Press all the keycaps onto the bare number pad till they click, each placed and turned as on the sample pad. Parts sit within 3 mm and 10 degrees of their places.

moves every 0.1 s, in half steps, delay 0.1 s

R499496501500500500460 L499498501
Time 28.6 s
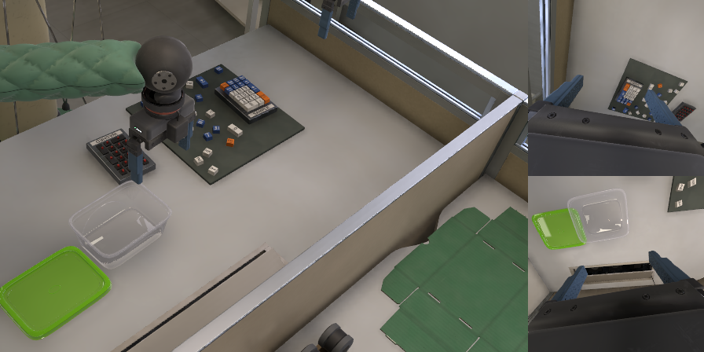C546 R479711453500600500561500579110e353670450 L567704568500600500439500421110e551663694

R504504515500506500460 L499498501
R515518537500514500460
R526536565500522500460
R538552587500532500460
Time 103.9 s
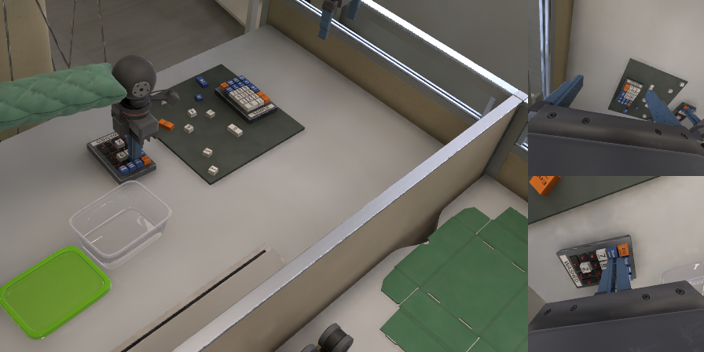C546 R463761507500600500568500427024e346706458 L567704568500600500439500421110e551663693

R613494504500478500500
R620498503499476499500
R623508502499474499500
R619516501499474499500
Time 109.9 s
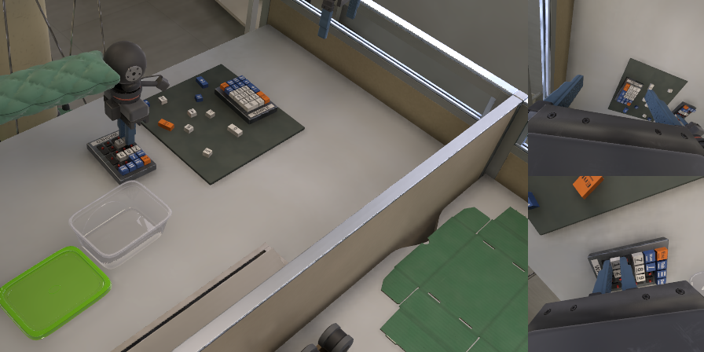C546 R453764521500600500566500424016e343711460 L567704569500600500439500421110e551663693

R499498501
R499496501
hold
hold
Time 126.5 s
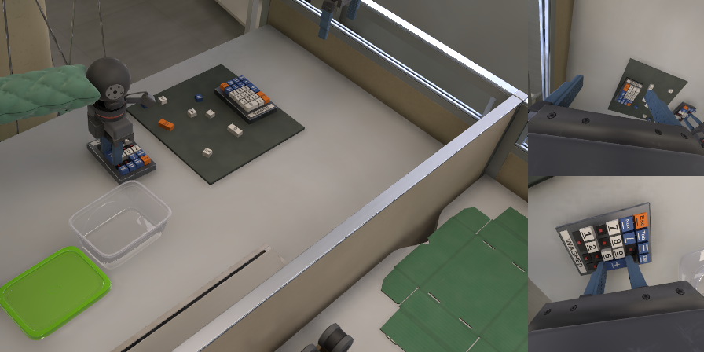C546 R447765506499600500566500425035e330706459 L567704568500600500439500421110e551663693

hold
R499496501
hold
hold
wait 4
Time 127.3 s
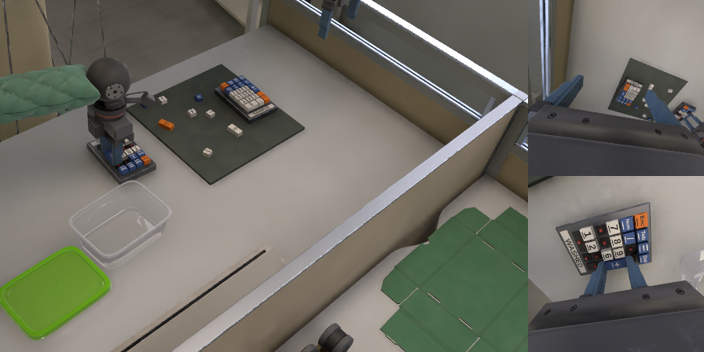C546 R447765506500600500566500425035e330706459 L567704568500600500439500421110e551663693

hold
R499498501500500500510
R499498501500500500506
hold
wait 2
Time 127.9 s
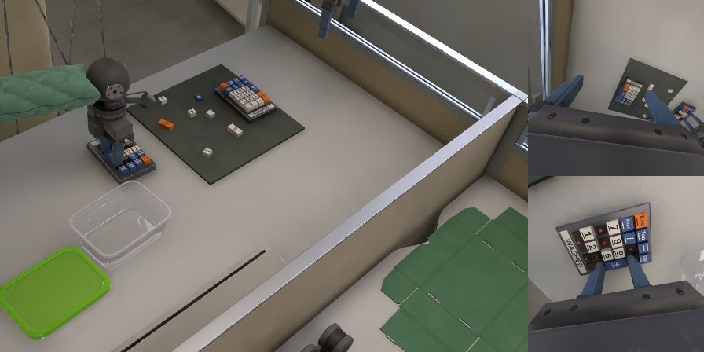C546 R447765506499600500566500425041e330706459 L567704568500600500439500421110e551663693

R500488503
R500474503501500499503
R527474518500498500500
R568486539500496500500
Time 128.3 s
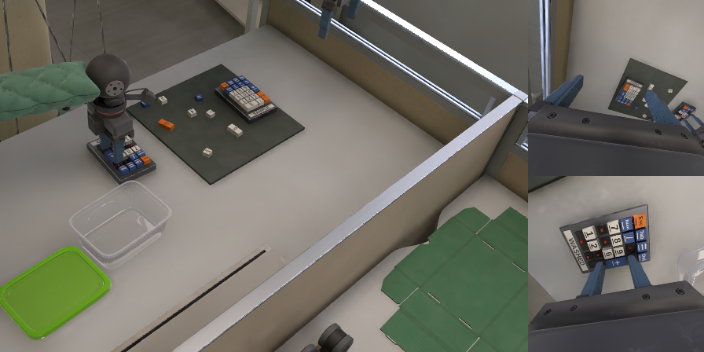C546 R447762506500600500566500425044e330705458 L567704568500600500439500421110e551663693

R603496558500494500500
R613498562500494500500
R617496566499494499500
R616496565499494499500
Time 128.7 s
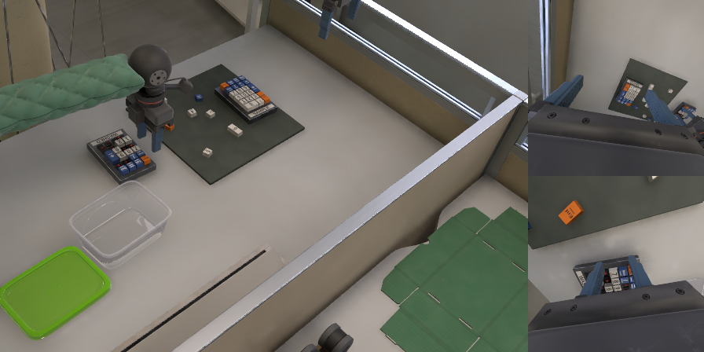C546 R472761520499600500569501428044e360714463 L567704568500600500439500421110e551663693

R617496566499494499500
R616496565500494500500
R614500563500492500500
R616510565500492497500
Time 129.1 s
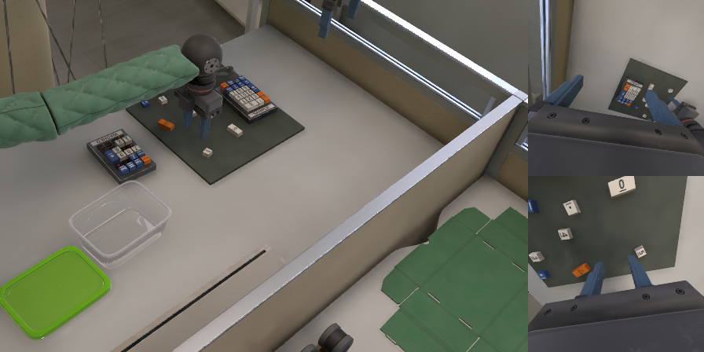C546 R495761532499600500572501431044e382717470 L567704569500600500439500421110e551663694

R598514554500494497500
R577514544
R543508525500498497500
R516502510
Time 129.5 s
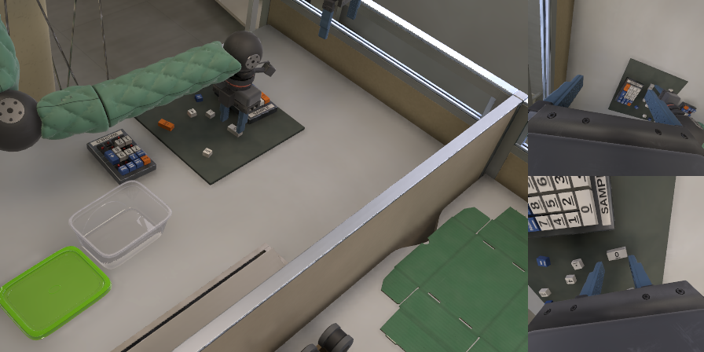C546 R515765544499600500575501434044e405718482 L567704569500600500439500421110e551663693

hold
hold
R499498499500500500500
hold
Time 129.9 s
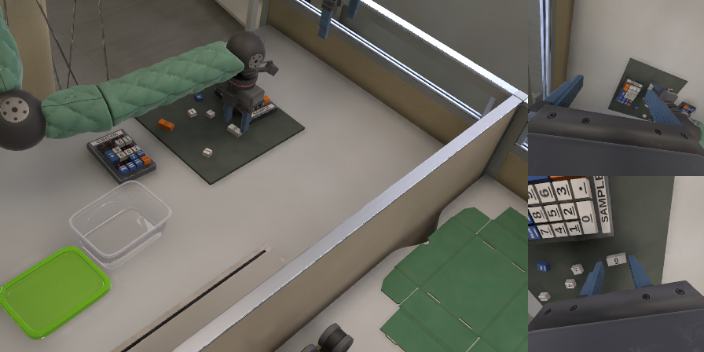C546 R515765543500600500575500434044e405718482 L567704569500600500439500421110e551663693

R499500501
R497512500
R496522499500500500495
R497516497
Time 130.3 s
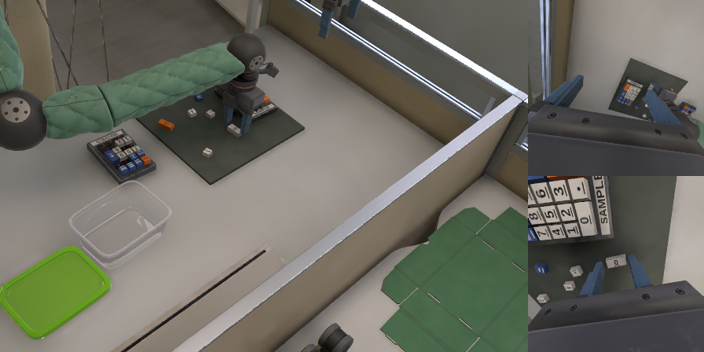C546 R515768543500600500575500434044e405719482 L567704569500600500439500421110e551663694

R499504499
R499498501500500500495
hold
R497498500500500500495
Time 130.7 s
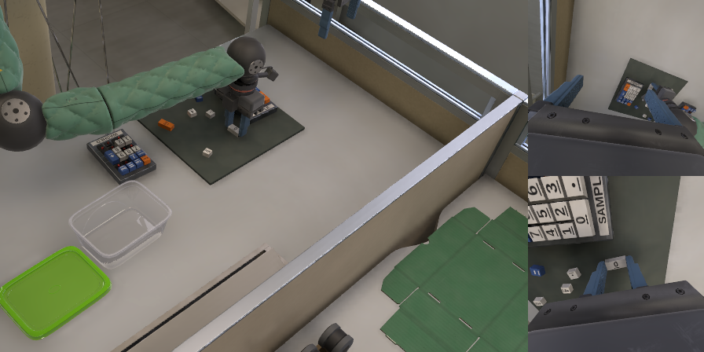C546 R515768543499600500575500434035e405719482 L567704569500600500439500421110e551663693

hold
R497498500500500500495
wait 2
R496482499
R489468497500506500500
R455456487500532497500
R415456476500558500500
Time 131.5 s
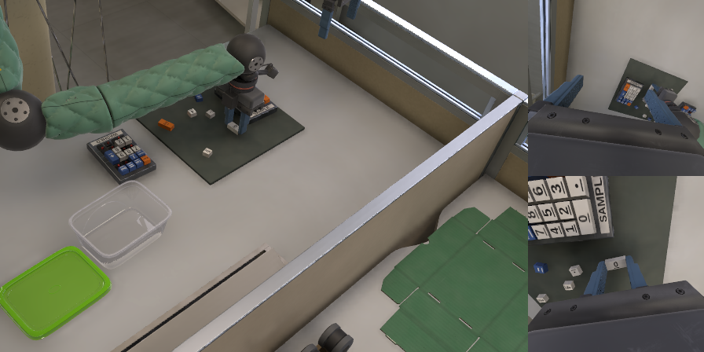C546 R514764543500600500572500431035e402719480 L567704569500600500439500421110e551663693

R391468466500576500500
R383486465500584500500e399538478
R379498464500586500500e392528473
R381500465501584501500e393498463
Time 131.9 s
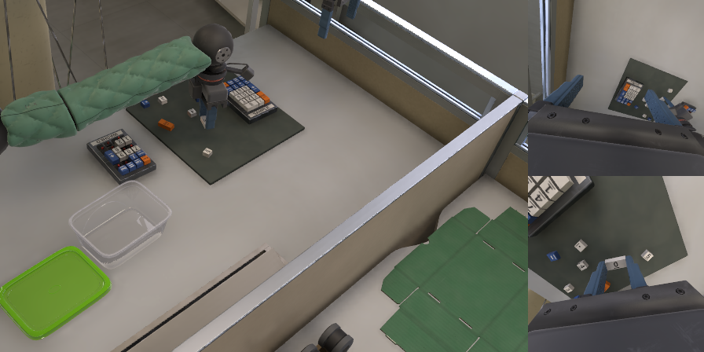C546 R491759536501600500524500403035e380724473 L567704569500600500439500421110e551663694

R381500465501586501500e389494465
R384498465501586501500
R379500464500586503500
R385498466500580503500
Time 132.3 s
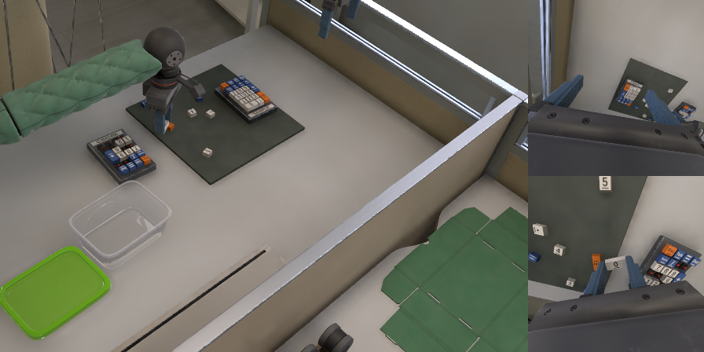C546 R469760529501600500469500405035e361723468 L567704569500600500439500421110e551663694

R405502472500568500500
R435506481500548500500
R465504491499526501500
hold
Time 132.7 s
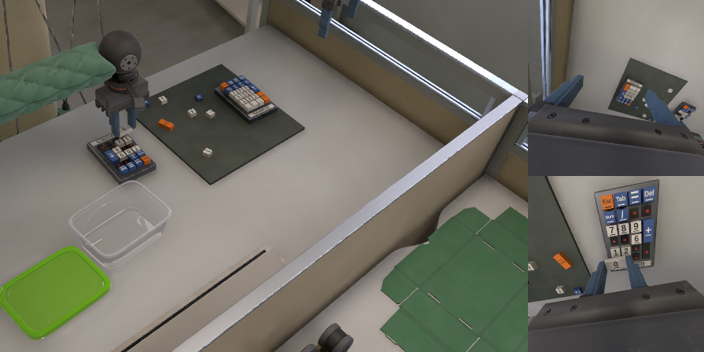C546 R449760523500600500426500433035e337724466 L566704569500600500439500421110e551663694

hold
hold
R499506501
R499516501
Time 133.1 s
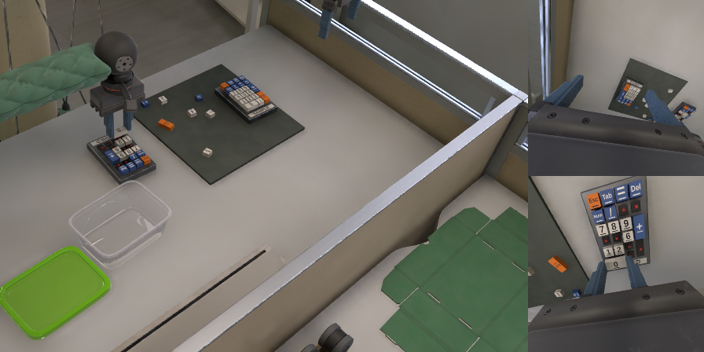C546 R448761523500600500425500434035e337724467 L567704568500600500439500421110e551663693

R499518501
R499518499
R499518499
R499518501
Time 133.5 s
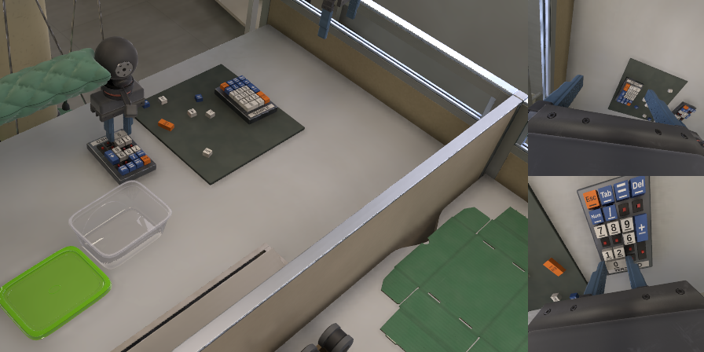C546 R448764523500600500425500434035e336725467 L567704569500600500439500421110e551663693

R499510501500500500500
R499500501
R499498501
R499496501
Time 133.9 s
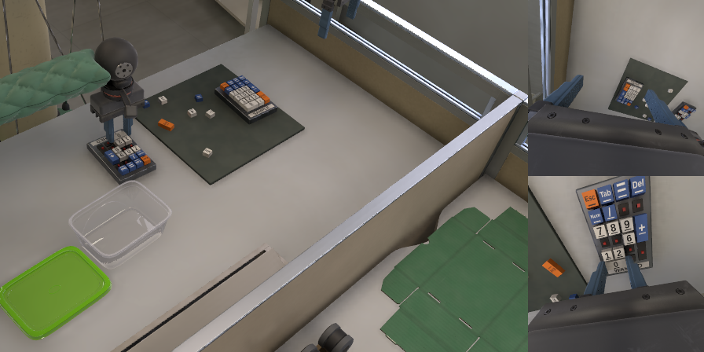C546 R448765523500600500425500434035e336725467 L567704568500600500439500421110e551663693

hold
hold
R499496501500500500510
R499496501500500500506
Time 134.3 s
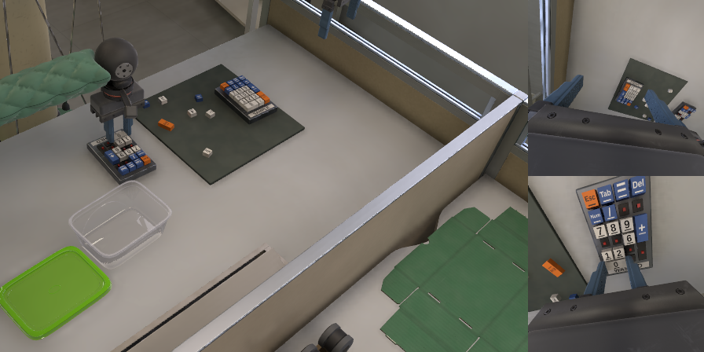C546 R448765523500600500425500434035e336725467 L567704569500600500439500421110e551663693

hold
R499498501
R499496501
R499486501
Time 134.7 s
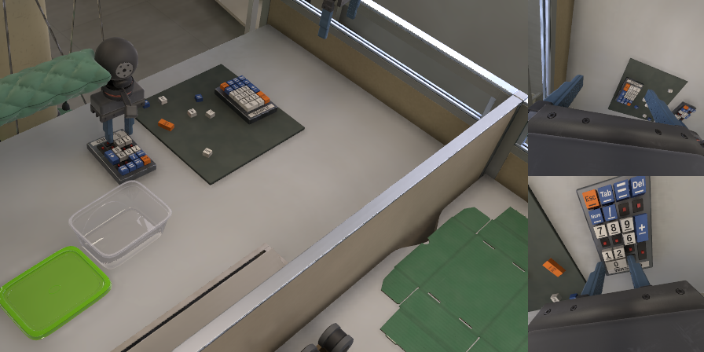C546 R448764523500600500425500434041e336725467 L567704569500600500439500421110e551663693

R506476506501496499484
R537480528500482500500
R569492553500468500500
R589504569500460500500
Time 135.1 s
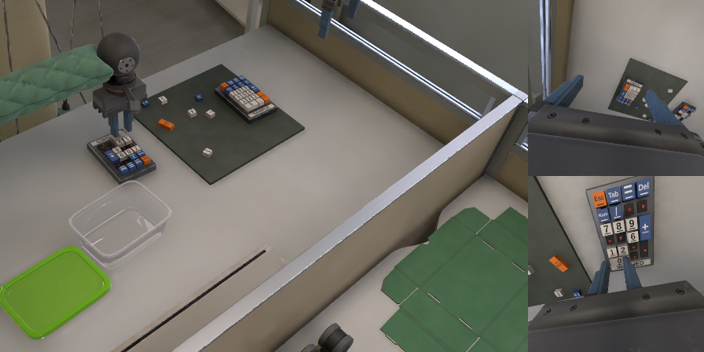C546 R451761525500600500428500430025e341725467 L566704569500600500439500421110e551663694

R591512569500460500500
R576514560500466500500
R554512544500474500500
R526506522500486497500
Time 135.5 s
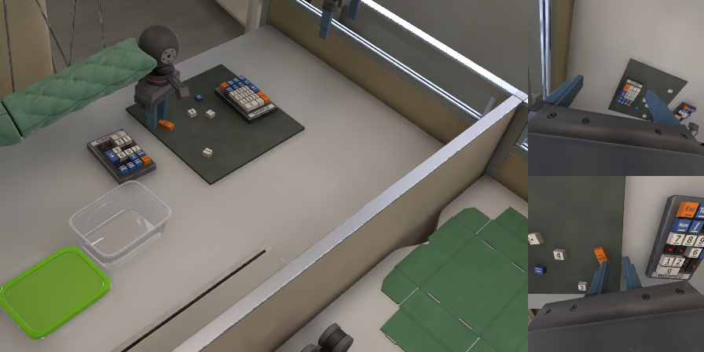C546 R471764540499600500452500412025e368731474 L567704569500600500439500421110e551663693

hold
hold
hold
hold
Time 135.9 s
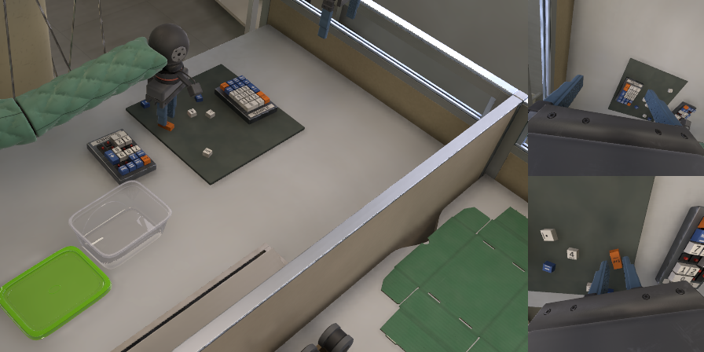C546 R473765542500600500456500410025e369731474 L567704569500600500439500421110e551663693

hold
hold
R497498497
hold
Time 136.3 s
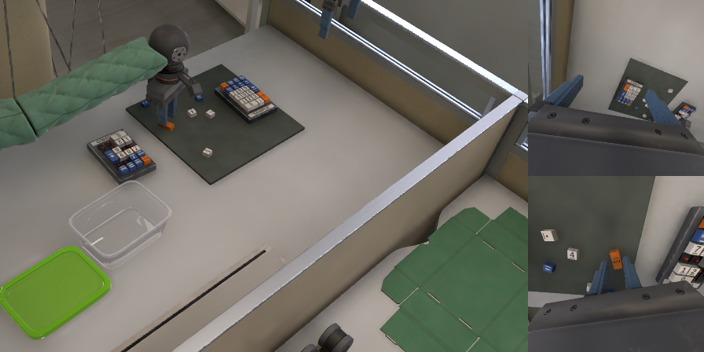C546 R473765542500600500456500410025e369731474 L567704569500600500439500421110e551663694

hold
hold
R497512500
R497522500500500500495
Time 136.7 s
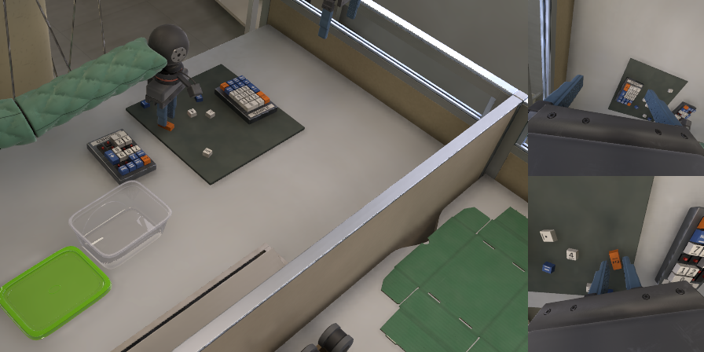C546 R473766541500600500456500410025e369731474 L567704569500600500439500421110e551663693

R497516500
hold
R500498500500500500495
hold
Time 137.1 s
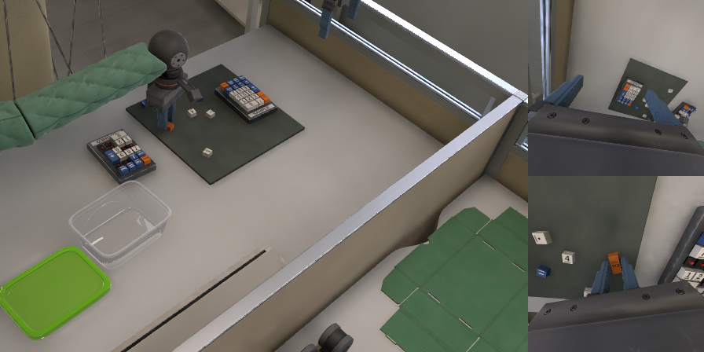C546 R473768541500600500456500410016e368732475 L567704569500600500439500421110e551663693

R497498500500500500495
hold
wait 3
R497482500500498500500
R494468497500490500500
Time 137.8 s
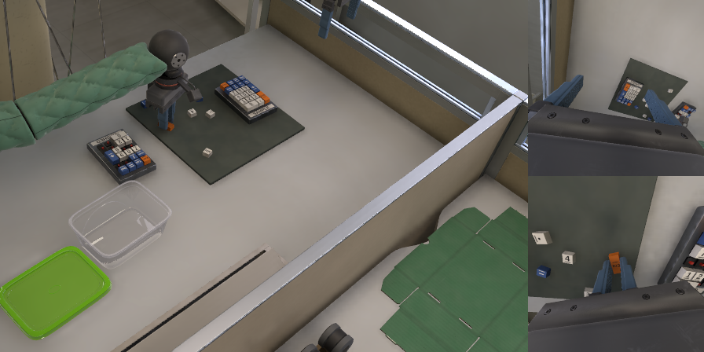C546 R473768541500600500456500410016e369732474 L567704569500600500439500421110e551663693

R483458486500462500500
R469458475500432500500
R461472468500414500500
R457488464500404500500
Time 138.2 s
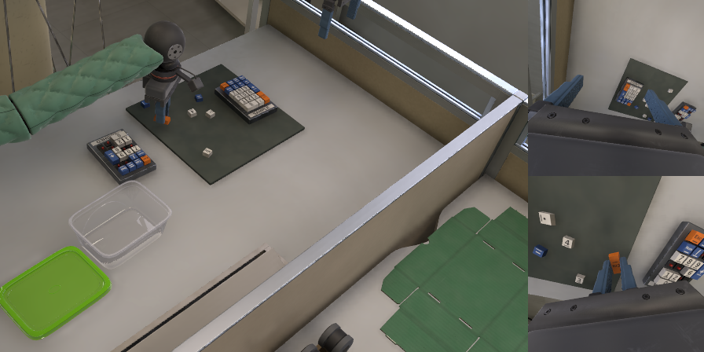C546 R469760538500600500490500400016e364722468 L567704569500600500439500421110e551663693

R457496464501402501500
R457498464501402501500
R456498465500398500500
R456496465500398500500
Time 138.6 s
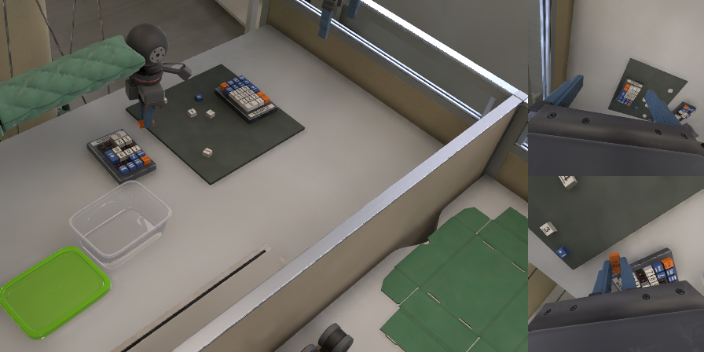C546 R460760530500600500559500419016e354711461 L567704569500600500439500421110e551663694

R458498465501400501500
R457496464501400501500
R458498465500402500500
R457498464500400500500
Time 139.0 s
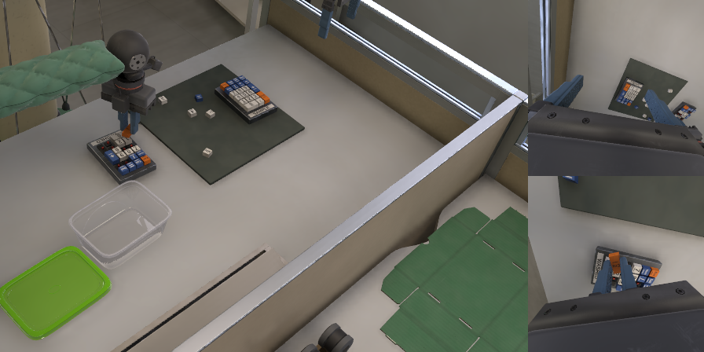C546 R453760523500600500596500472016e346704457 L567704569500600500439500421110e551663694

R457498467500402500500
R457498467501402501500e453458488
R467500474501422501500
R477504481500444500500
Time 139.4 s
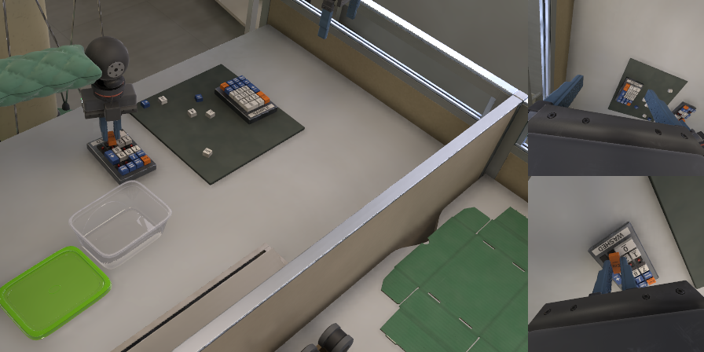C546 R444760516500600500590500543016e334695454 L567704569500600500439500421110e551663693

R487504490500470500500
hold
hold
R500496503499500499500
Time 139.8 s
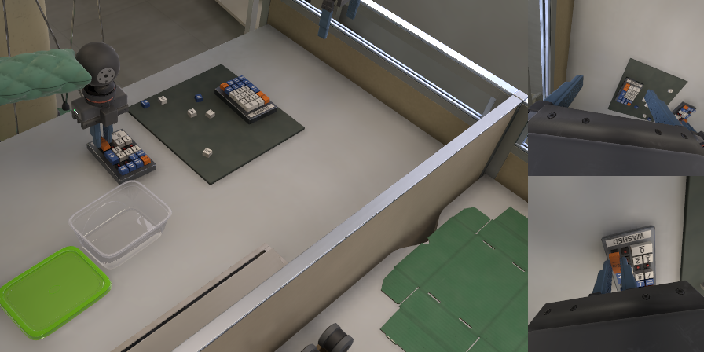C546 R441761513500600500576500565016e330692454 L567704568500600500439500421110e551663693

hold
hold
hold
hold
hold
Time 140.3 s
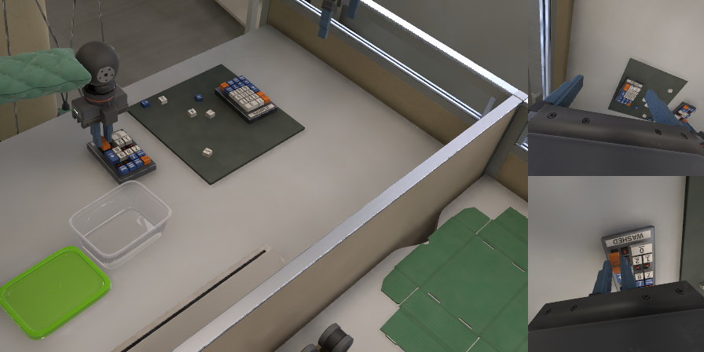C546 R441761513500600500576500565016e330692454 L567704568500600500439500421110e551663693

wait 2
R499506504
R499514504
R499518501500498500500
R499516501
R499518501500500500500
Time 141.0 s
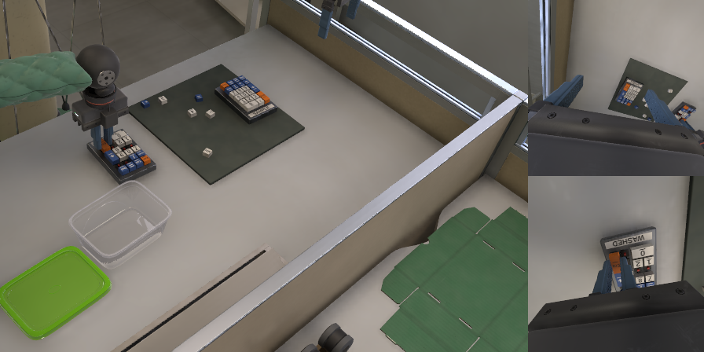C546 R440764513500600500575500566016e330693454 L567704568500600500439500421110e551663693

R499518501
R500510503
R499500501
R499496501
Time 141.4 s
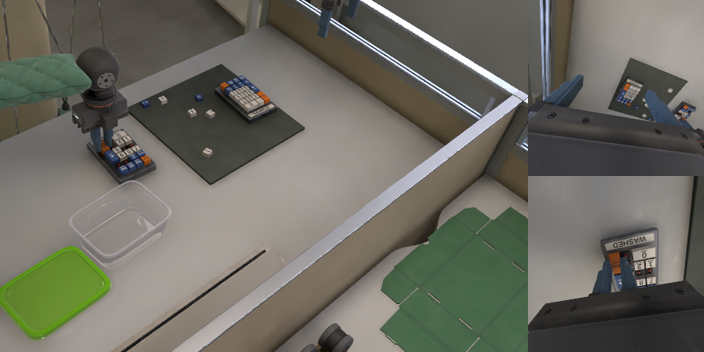C546 R440765513500600500575500566016e330694454 L567704569500600500439500421110e551663693

hold
hold
hold
R500496503500500500510
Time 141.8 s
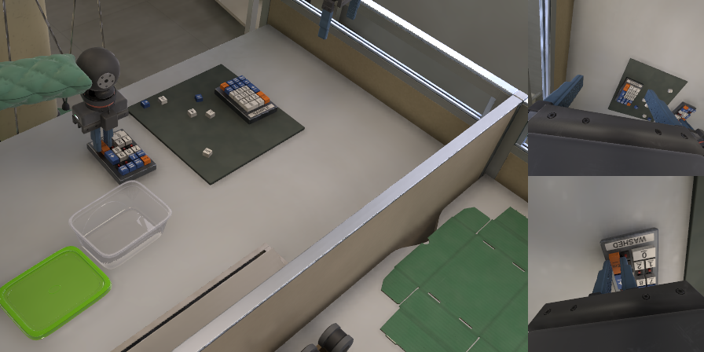C546 R440765513500600500575500566016e330694454 L567704568500600500439500421110e551663693

R500496503500500500506
hold
hold
R499496501
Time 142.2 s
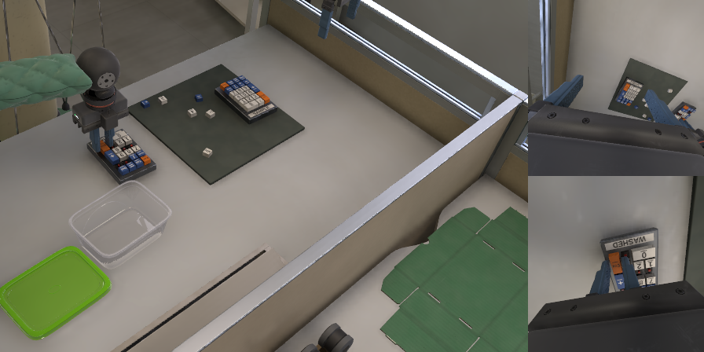C546 R441765513500600500575500566022e330694454 L567704568500600500439500421110e551663693

R499486501
R506476508500502500503
R533480538500506500500
R560490570500510500500
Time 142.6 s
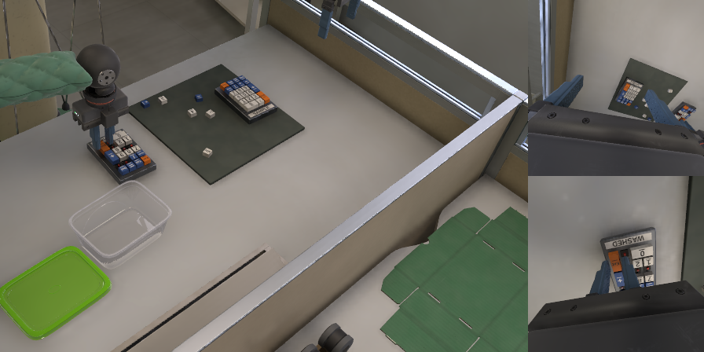C546 R442762515500600500576500565022e335694454 L566704569500600500439500421110e551663694

R578498589500512500500e630542515
R585498596500514500500
R585496599500516500500
R586496601500516500500
